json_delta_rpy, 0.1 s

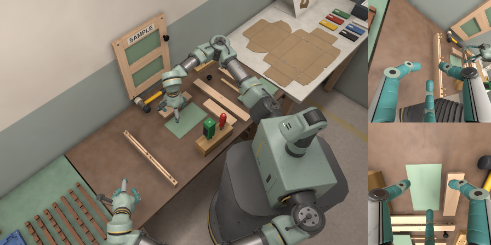R 400 -407 111, 0 1 -100, 8 -100 -1, 88, tips 0 -52 147, 45 26 147, -45 26 146. L 641 -35 169, 1 -82 -57, -15 -56 81, 43, tips 0 30 147, 25 -15 147, -26 -15 147. Base. Camera 435 373 1233, -5 -54 -84, -99 15 -3

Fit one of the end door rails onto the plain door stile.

{"right": {"position": {"x": -1.6, "y": -22.4, "z": -6.7}, "rotation": {"roll": 0.0, "pitch": 0.1, "yaw": 5.0}}}
